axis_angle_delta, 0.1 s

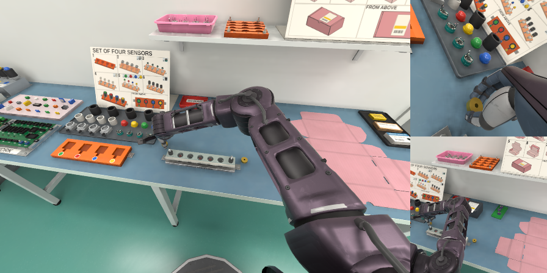R 588 60 28, -1 0 -100, 99 16 -1, 18, tips 13 23 104, 21 52 105, 5 54 105, -8 35 48, -18 34 43. Base. Head -12 46. Camera 131 -18 519, 68 -14 -72, -21 -98 0

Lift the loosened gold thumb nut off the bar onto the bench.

position: 0.0 0.0 -1.4; rotation: 0.27 -0.96 -0.09 0.3; gripper: 0.3; thumb: 0.1 1.3 -0.3; index: -0.1 -0.7 -0.2; middle: 0.0 -0.5 -0.2; ring: 0.0 0.1 -0.1; little: 0.0 0.0 0.0
base: 0.0 0.0 0.0
